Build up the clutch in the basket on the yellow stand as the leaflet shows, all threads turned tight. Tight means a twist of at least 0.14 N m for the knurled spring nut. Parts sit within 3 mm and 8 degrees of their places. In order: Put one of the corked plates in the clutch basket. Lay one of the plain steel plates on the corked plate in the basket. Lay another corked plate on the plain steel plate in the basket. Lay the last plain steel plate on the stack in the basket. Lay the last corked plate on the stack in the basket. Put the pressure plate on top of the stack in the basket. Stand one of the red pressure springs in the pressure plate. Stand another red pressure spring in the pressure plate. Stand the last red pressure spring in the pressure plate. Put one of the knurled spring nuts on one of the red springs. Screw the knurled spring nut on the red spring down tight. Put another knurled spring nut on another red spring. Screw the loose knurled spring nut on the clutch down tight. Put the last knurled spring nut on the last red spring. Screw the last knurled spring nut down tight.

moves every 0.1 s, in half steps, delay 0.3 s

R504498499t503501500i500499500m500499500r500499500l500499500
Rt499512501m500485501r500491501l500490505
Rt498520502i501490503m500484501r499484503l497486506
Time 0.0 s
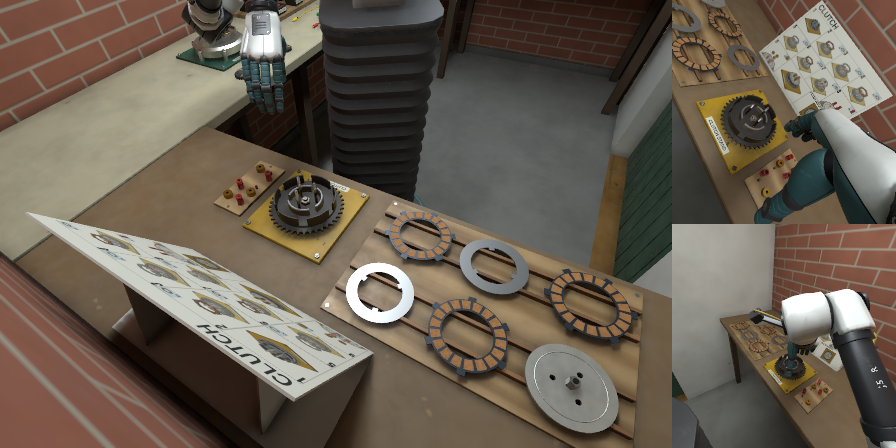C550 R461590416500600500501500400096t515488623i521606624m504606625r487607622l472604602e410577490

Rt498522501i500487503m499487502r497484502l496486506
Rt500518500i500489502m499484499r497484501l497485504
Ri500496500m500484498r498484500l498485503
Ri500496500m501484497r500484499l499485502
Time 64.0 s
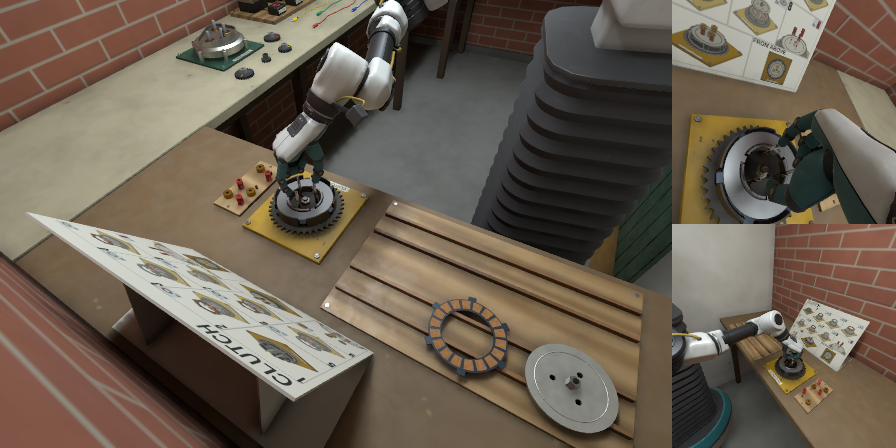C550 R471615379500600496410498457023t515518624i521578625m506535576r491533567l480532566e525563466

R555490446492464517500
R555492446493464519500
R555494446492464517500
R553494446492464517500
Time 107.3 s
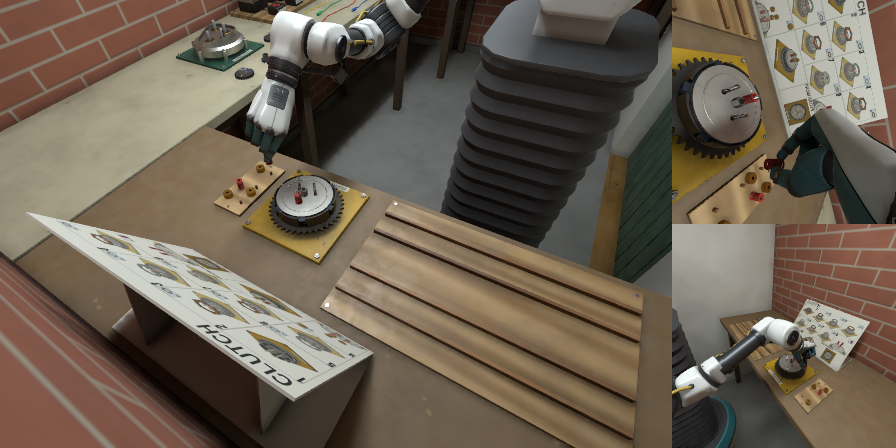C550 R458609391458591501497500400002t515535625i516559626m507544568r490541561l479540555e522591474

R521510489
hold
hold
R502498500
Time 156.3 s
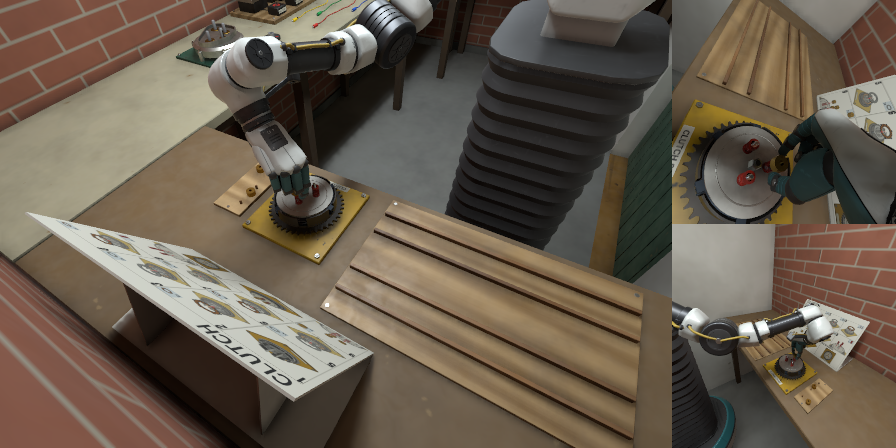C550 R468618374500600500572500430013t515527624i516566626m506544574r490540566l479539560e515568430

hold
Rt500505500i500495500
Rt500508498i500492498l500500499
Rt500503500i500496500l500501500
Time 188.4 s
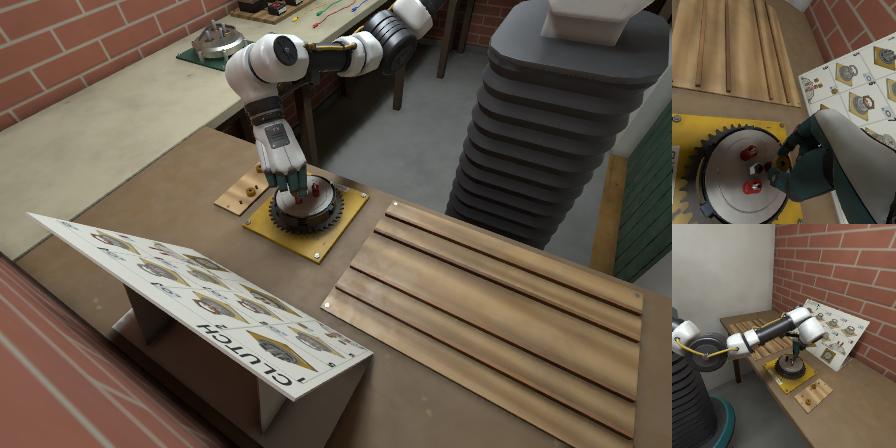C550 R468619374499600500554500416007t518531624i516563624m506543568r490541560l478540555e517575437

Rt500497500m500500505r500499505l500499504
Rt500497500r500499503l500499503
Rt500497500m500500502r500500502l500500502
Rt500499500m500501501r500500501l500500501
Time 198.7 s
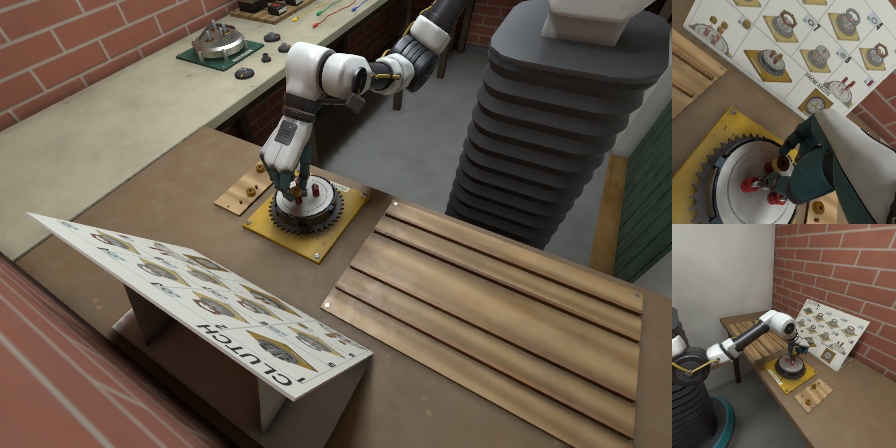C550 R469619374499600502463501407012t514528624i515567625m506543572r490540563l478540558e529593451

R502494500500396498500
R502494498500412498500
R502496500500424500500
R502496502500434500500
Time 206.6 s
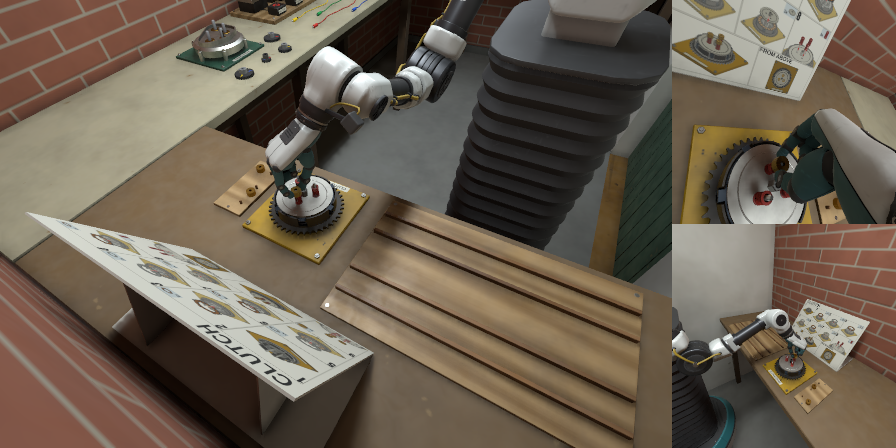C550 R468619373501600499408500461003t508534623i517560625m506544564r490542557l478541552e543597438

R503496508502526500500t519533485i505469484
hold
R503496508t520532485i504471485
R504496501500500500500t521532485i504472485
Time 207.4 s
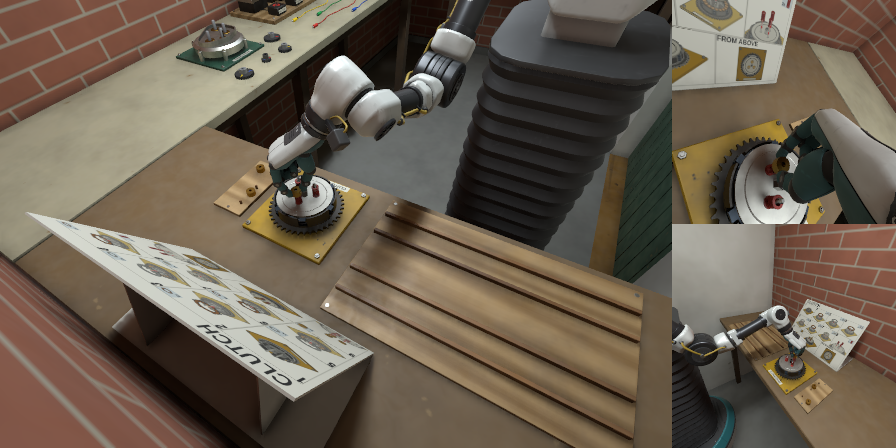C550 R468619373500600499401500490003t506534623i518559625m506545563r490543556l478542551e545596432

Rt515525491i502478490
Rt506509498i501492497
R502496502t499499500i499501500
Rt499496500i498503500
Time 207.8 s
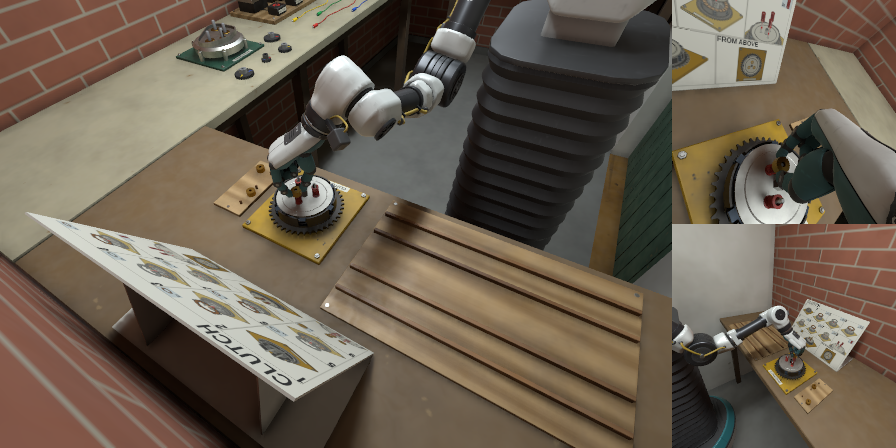C550 R468619373500600499401500490003t507534623i517559625m506545563r490543556l478542551e545596432

Rt500495500i499504500
hold
hold
Rt503498500i498500500m500499504r500500503l501498502
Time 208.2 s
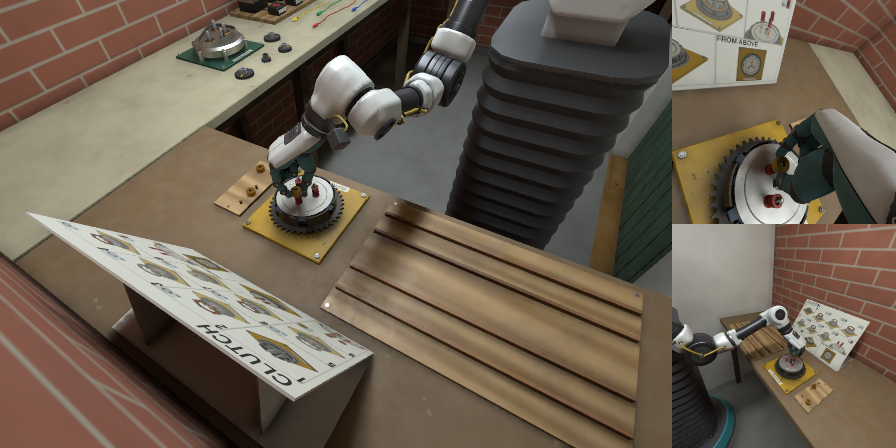C550 R468619373500600499400500490007t506531623i518562625m506545563r490543556l478542551e545596432

Rt506499501i498501500m500498507r500499504l500499503
Rt506499501i498501500m500498507r500498507l501498506
Rm500500503l500499504
Rt503500500i499501500m500500502r500499505l500500503
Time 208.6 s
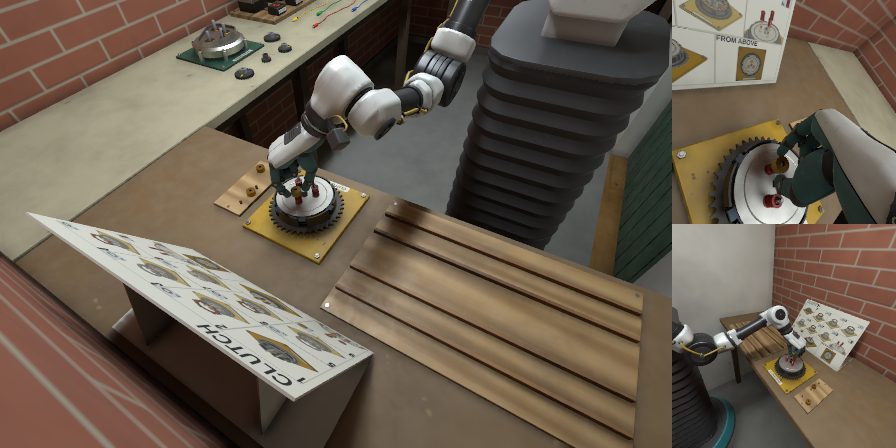C550 R468619373500600499400500490011t508528623i517564625m506544565r490542557l478541552e545596432

Rt502500500m500500502r500500502l500500502
Rm500500502r500500502
R504484501m500500502
R502466502500498500500m500500502l501500501
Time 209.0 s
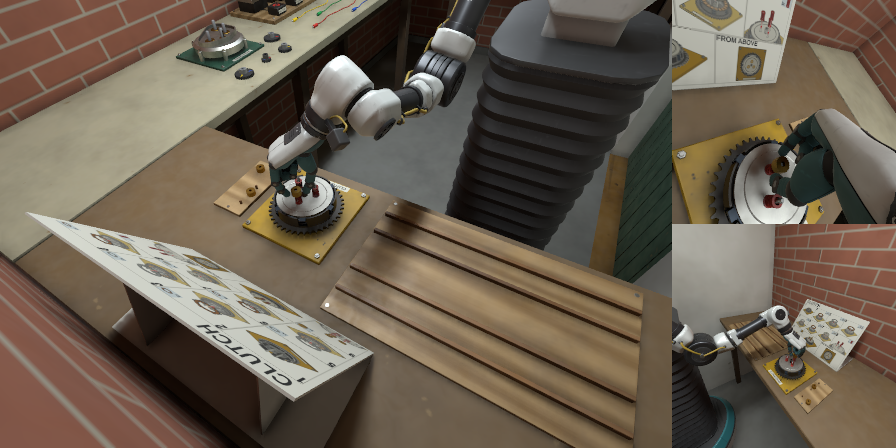C550 R468619373500600499400500490012t514527624i516566625m506543570r490540564l478540557e545596432

R495452511500490500500m500501502r500500501
R487450524500476500500
R481460535500466502500m500501501l500499501
R477476540500460502500
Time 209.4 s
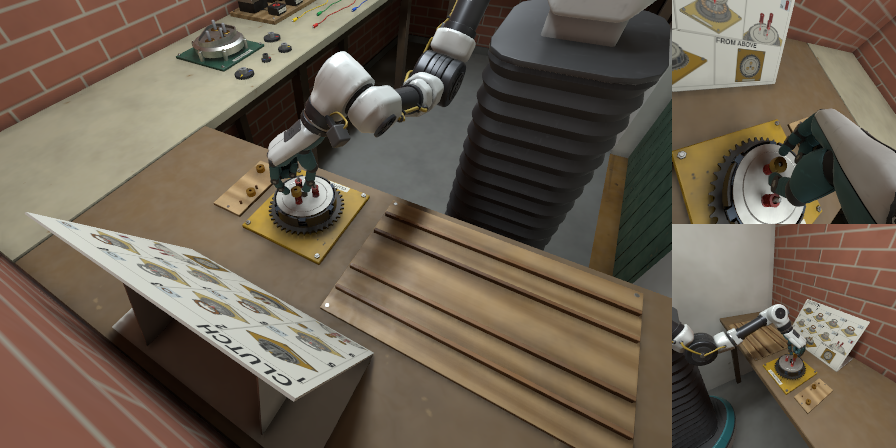C550 R468615373500600499401500489012t515527624i515566625m506542573r490540565l478540559e543595432

R475490540500460500500
R475492540500458500500
R477494540500458500500
R477494540500458500500
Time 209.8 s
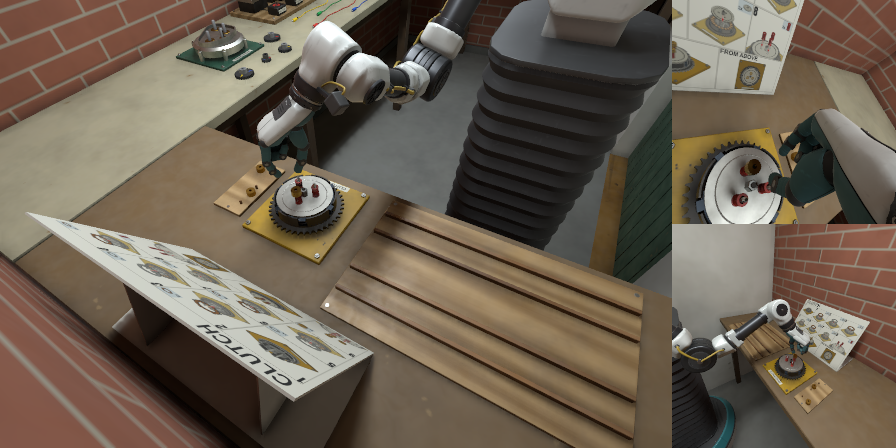C550 R464609380500600500406500466013t515527624i515566625m506543574r490540566l478539560e535595444

R477498540500460500500
R475498540498460500500
R476502542498460500500
R476504542500460500500
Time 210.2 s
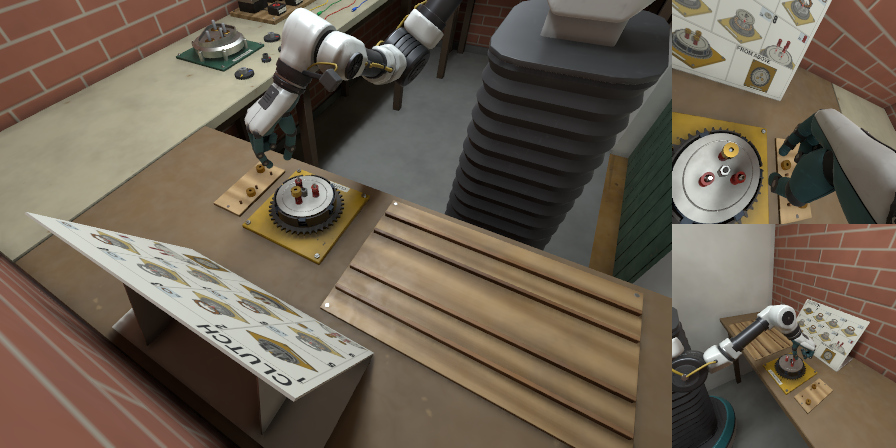C550 R458609388500600500419500441013t515527624i515566625m506543574r490540566l478539560e525591460

R477510540500458500500
R477512538500458500500
R477516538500460500500
R475520540500460500500
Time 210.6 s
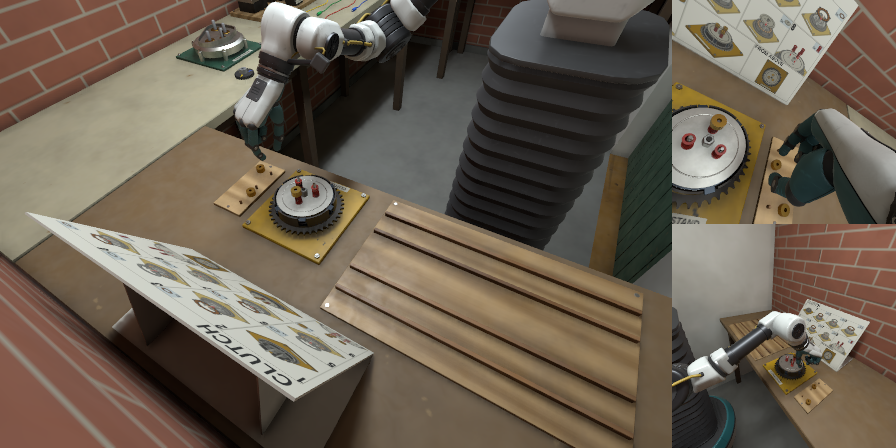C550 R453610396500600500439500421013t515527624i515566625m506543574r490540566l478539560e517583475

R475524540500460500500
R475526540498458500500
R475528540500460500500
R475532540500460500500
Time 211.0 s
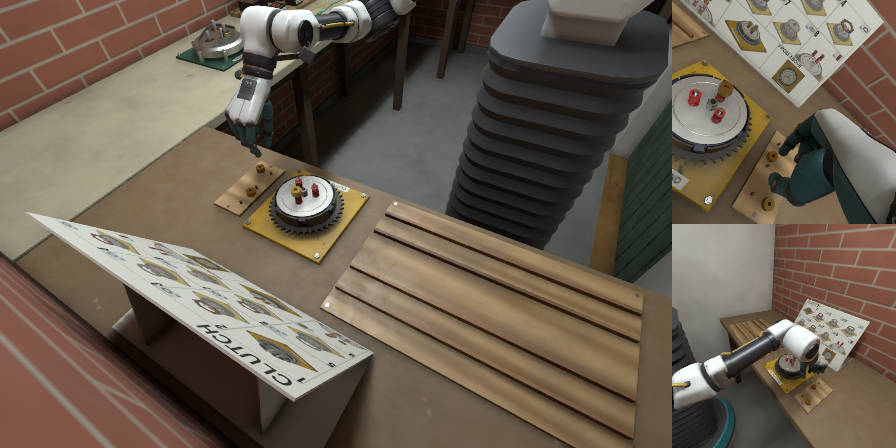C550 R447614404500600500464500407013t515527624i515566625m506543574r490540566l478539560e513575481

R482538529500468500500
R490544518500478500500
R497536508500488502500
R503516504
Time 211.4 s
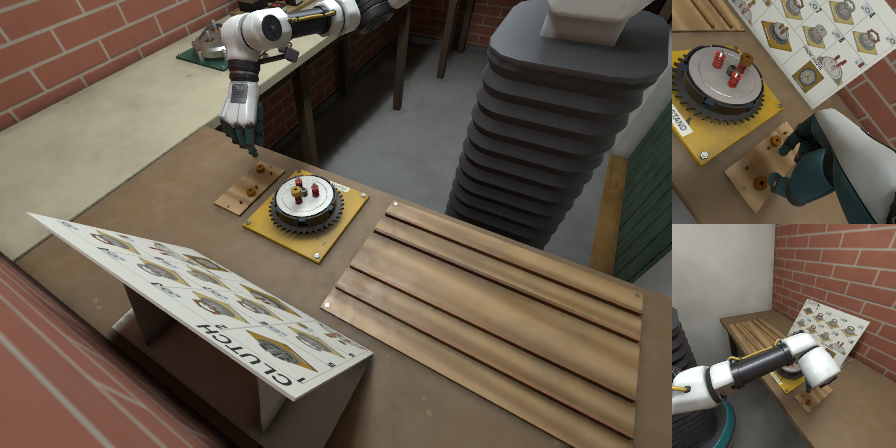C550 R442621412500600500490500401013t515527624i515566625m506543574r490540566l478539560e510573477

R502502502
hold
hold
R502514502t501498500i500502500
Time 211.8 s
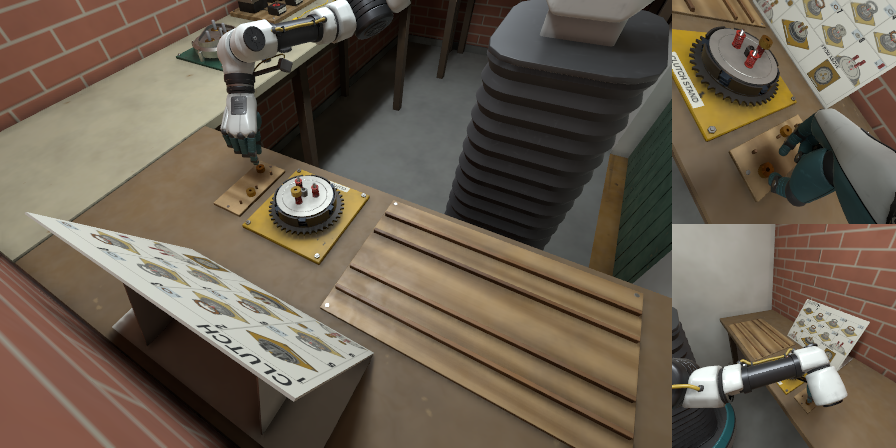C550 R441627413500600500498500400013t515527624i515566625m506543574r490540566l478539560e510573474

R502530502
R502538502
R502530500
R504516499500500500500
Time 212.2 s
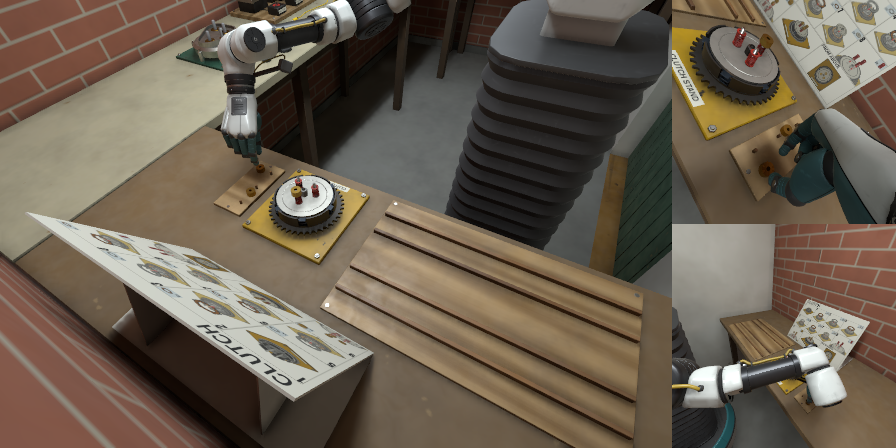C550 R440629414499600500497500400014t515526624i515567625m506543574r490540566l478539560e510574472

R504504499
hold
hold
hold
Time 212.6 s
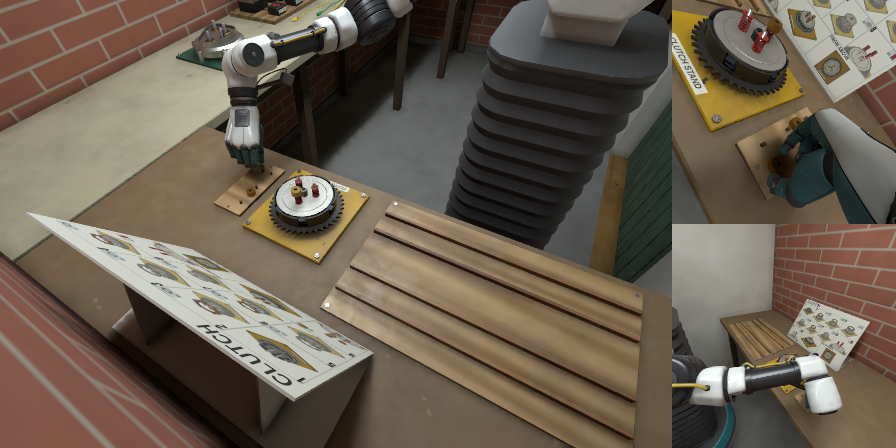C550 R440635414500600500497500400016t515525624i515568625m506543574r490540566l478539560e511575470

hold
R504496501t500504500i500496500
hold
R503496504i500496500
Rt500503500i500496500
Ri500496500
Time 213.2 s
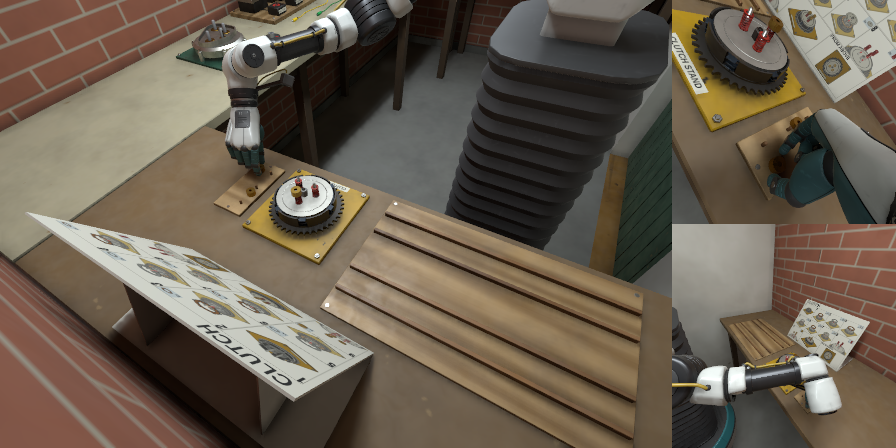C550 R440635414500600500498500400013t516527624i516566625m506543574r490540566l478539560e511575470

R504494499t499503500i500496500
Rt499500500i500499500
Rt500504499i500495498m500500499r500500499l501500499
Rt501509498i501491497m500500497r500500497l501500497
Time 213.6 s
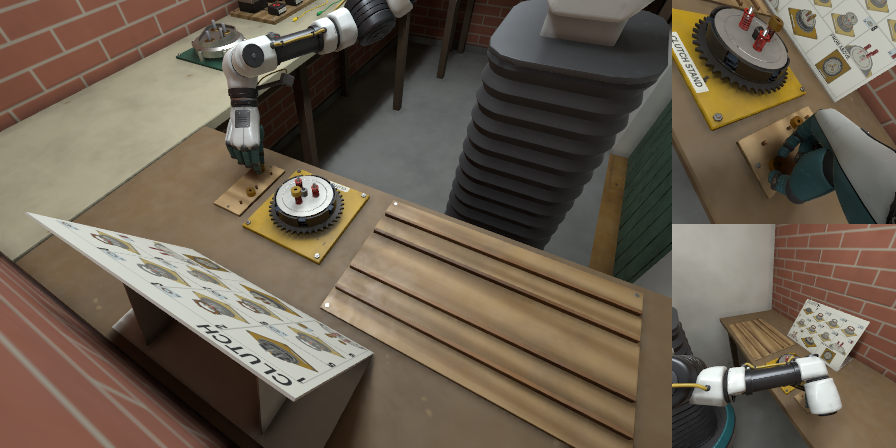C550 R440635414500600500497500400008t516530624i516563626m506543574r490540566l478539560e511575470

hold
Rt501510498i501492498m500500497r500500497l501501497
Rm500500497r500500497l501501497
Rm500500497
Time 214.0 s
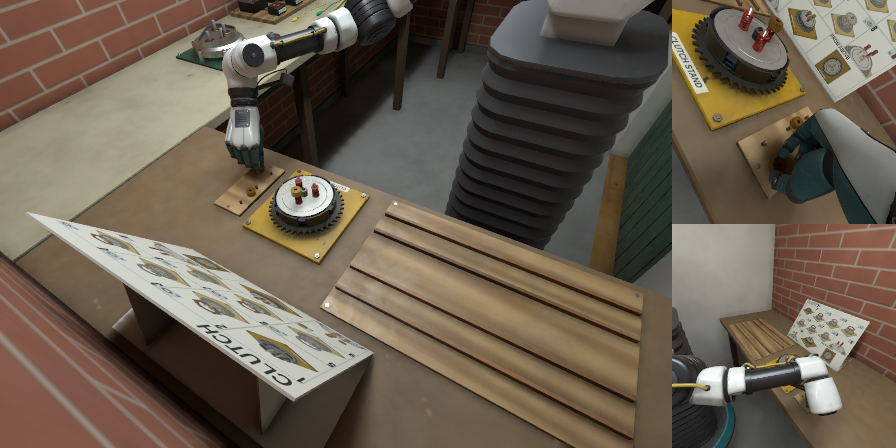C550 R440635414500600500497500400007t515530624i516561625m506544572r490540564l479539558e511575470

Ri501491497m500500497r500500497l500500498
hold
Rm500500497r500501497l500500498
hold
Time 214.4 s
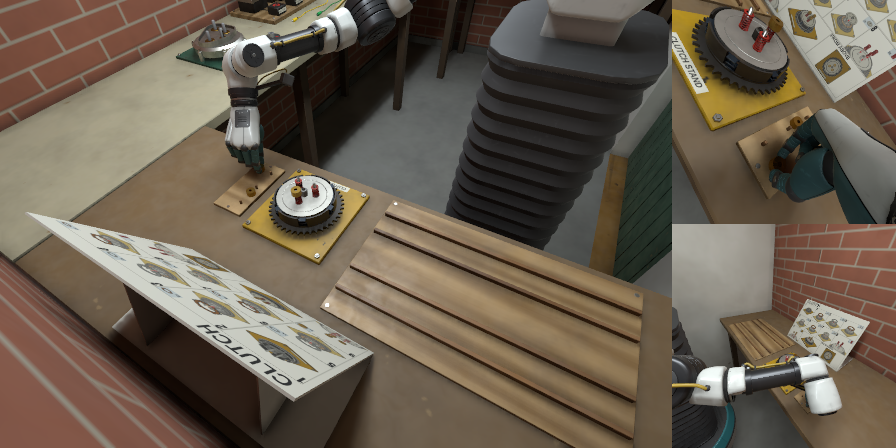C550 R440635414500600500497500400006t515531624i515561625m507544569r490540561l479540555e511575470

Rm500500497r500501498l500501498
hold
Rm500501498r500501498l500501499
hold
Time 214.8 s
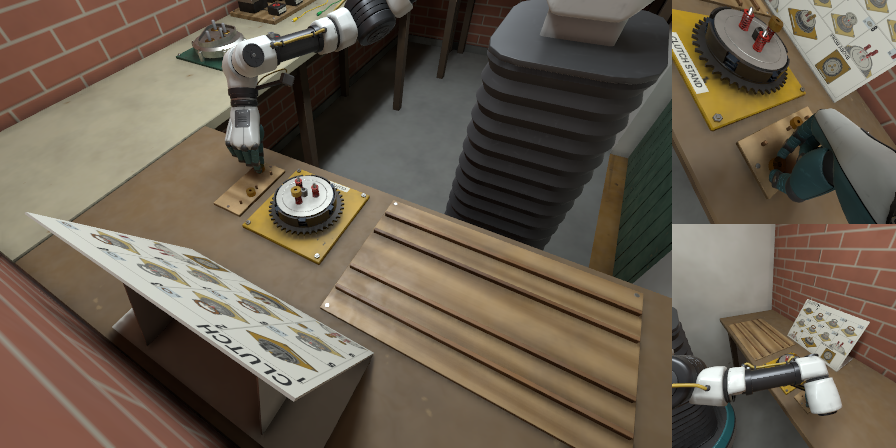C550 R440635414500600500497500400006t515531624i515561625m507544565r490541558l479540552e511575470

R506486499
R506468499t502509497r500502499l500501500
R508444497500498500500
R515420490500494500500
R529410474500484500500
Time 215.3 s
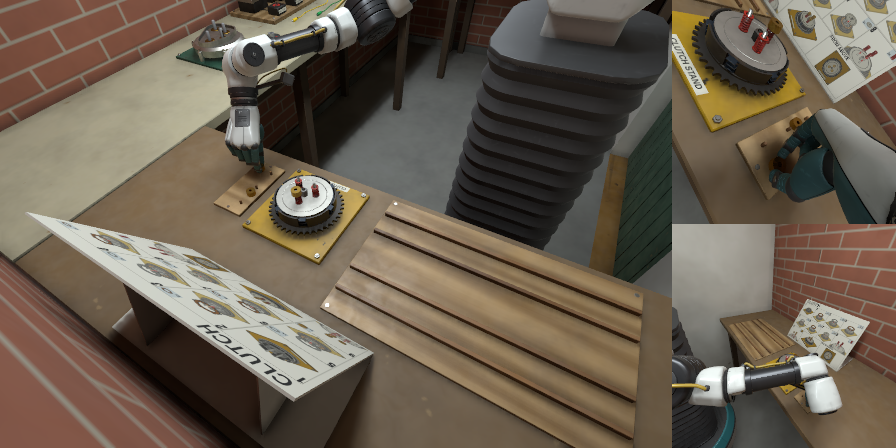C550 R441633414500600500498500400007t515531624i515561625m507545563r490542556l478541551e511575471

R544412457500476500500
R556426442500468498500
R563442434502464498500
R567462428500462500500
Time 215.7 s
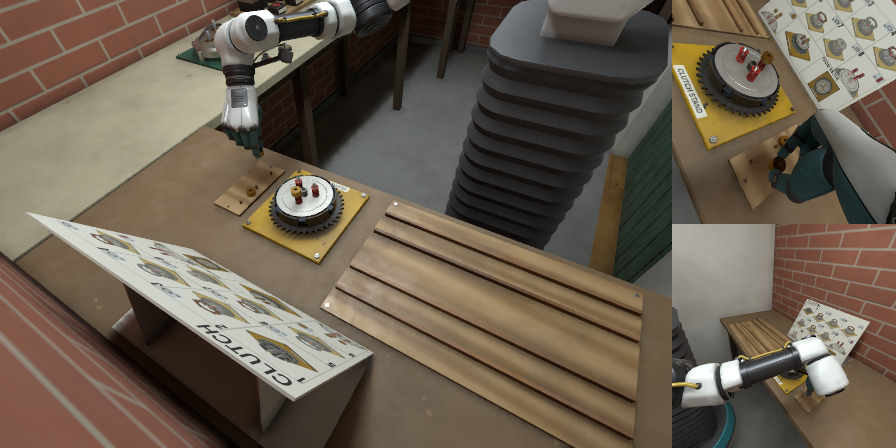C550 R445618409499600500507500400007t516531624i515561625m507545563r490544556l478542551e509572475

R567480430500462500500
R565496432500464500500
R563504434500464500500
R553510446500470500500
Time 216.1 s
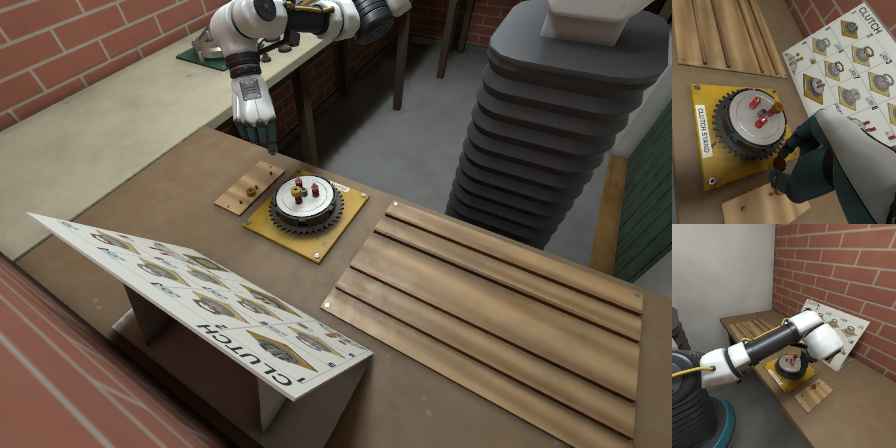C550 R457610396500600500532500405007t516531624i515561625m507545563r490544556l478542551e510575464

R539516462500478498500
R524516481500488498500
R511508492
hold
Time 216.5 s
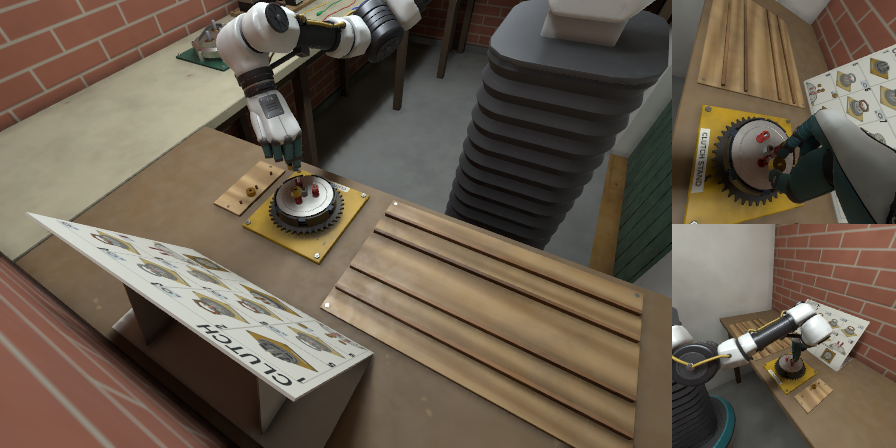C550 R468612385500600500551500414007t516531624i515561625m507545563r490544556l478542551e514578452

hold
hold
R502500500500500502500
R502506500
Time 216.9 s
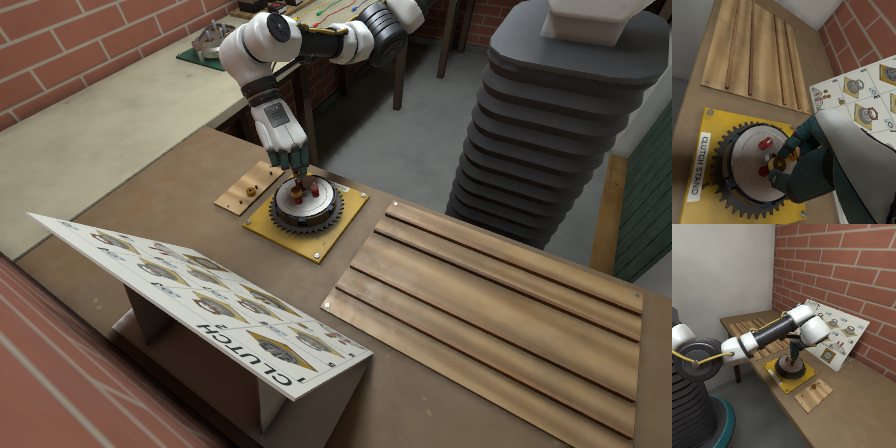C550 R469614384501600500552500415007t516531624i515561625m507545563r490544556l478542551e515579451

R502510500
R502508500
R502504502
R504504501
hold
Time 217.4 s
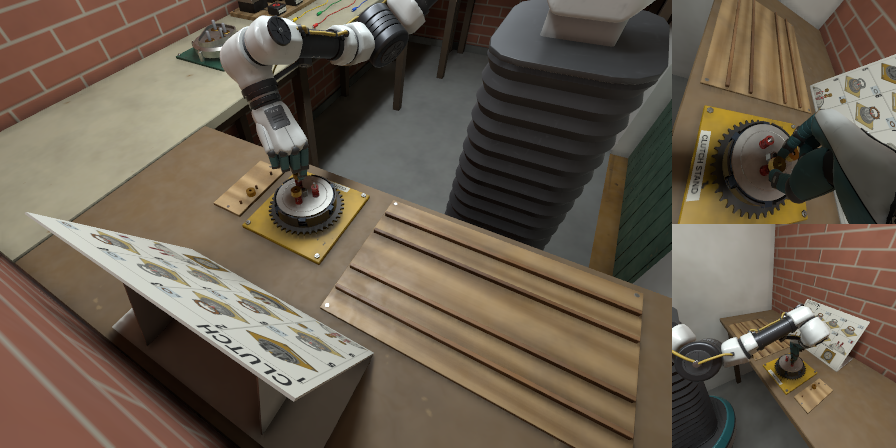C550 R468616383500600500552500415007t516531624i515561625m507545563r490544556l478542551e515579450

hold
hold
R504498499500540500500
R504498499500580500500
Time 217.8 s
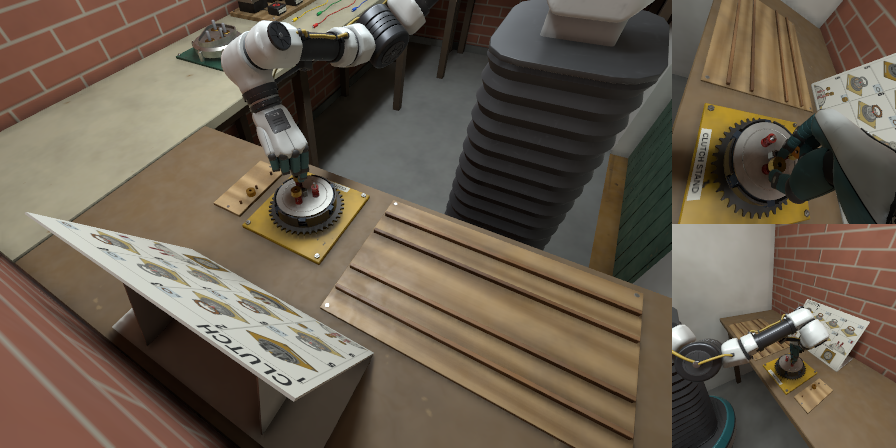C550 R468617384500600500552500415007t516531624i516560625m507545563r490544556l478542551e515579450

R504496501500604500500t500510497i501494498
R504496501498606500500
R504498499498608502500
R504496499498608502500t503509498i501492498
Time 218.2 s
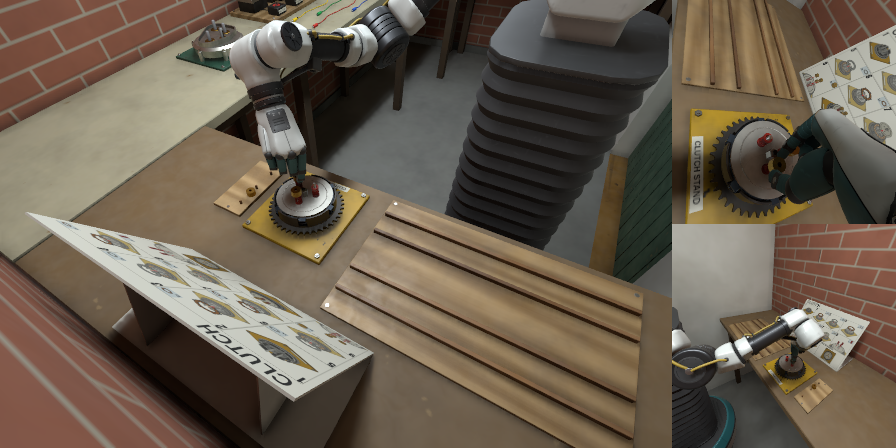C550 R468617384500600501521501402007t515530624i516560625m507545563r490544556l478542551e519585461

R504496497500608502500
R504496497500608500500
R504496499500608500500
R502496500500608502500
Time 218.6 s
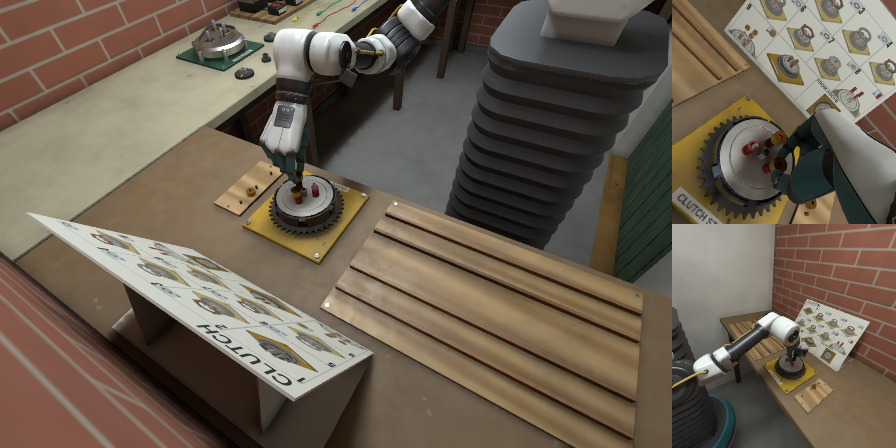C550 R468617384500600500451500413007t513532623i515562625m507545563r490544556l478542551e530595462

R504498499502608502500
R504496499502606502500
R504496499502606500500t504508498
R504496499500602500500
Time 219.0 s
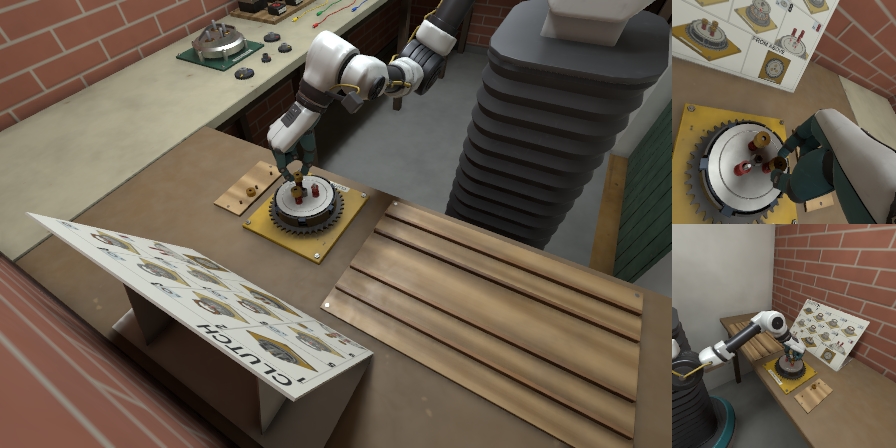C550 R468617384500600500405500468006t514532624i515562625m507545563r490544556l478542551e542599445

R504496499500568502500
R504496499502528502500
hold
hold
